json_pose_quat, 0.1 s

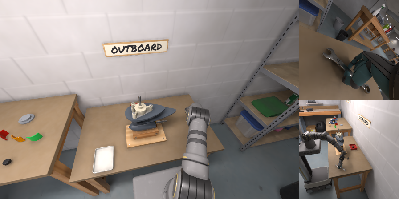R 422 -328 3, 0 0 -100, -70 -72 0, 3, tips 15 27 90, 15 48 91, 6 37 55. Base. Head -12 44. Camera 20 141 816, 70 -15 -69, -21 -98 0
{"arm": {"position": [0.422, -0.328, 0.003], "rotation": [0.001, -0.927, 0.375, 0.000], "gripper": 0.003, "thumb": [0.015, 0.027, 0.090], "index": [0.015, 0.048, 0.091], "middle": [0.006, 0.037, 0.055]}, "base": [0.000, 0.000, 0.000], "head": [-0.208, 0.768]}

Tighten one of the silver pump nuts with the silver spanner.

{"arm": {"position": [0.422, -0.328, 0.020], "gripper": 0.000, "thumb": [0.015, 0.030, 0.089], "index": [0.016, 0.046, 0.090], "middle": [0.006, 0.037, 0.056]}, "head": [-0.207, 0.767]}
